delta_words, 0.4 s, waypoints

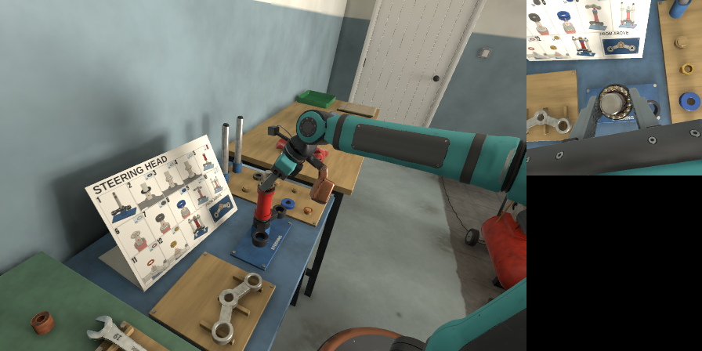R 57 427 661, -46 87 16, 31 0 95, 44. Camera 642, 6 52 85, 99 -11 0

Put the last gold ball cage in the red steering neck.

R down 3 close 10
